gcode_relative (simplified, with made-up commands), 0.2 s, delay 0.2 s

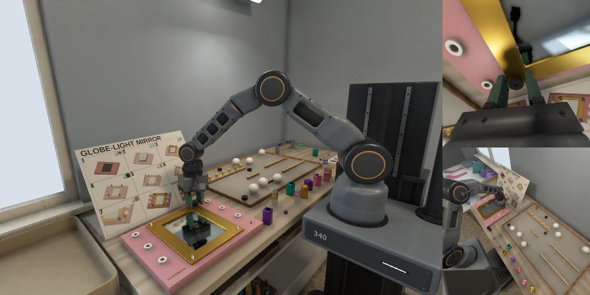R 311 -454 48, 1 0 -100, 98 -18 1, 34. Base. Camera 766 179 450, -66 -70 -25, -72 69 -3

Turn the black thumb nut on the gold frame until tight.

G91 G1 X-0.1 Y0.0 Z-0.4 A0.0 B0.0 C3.8 S33.6
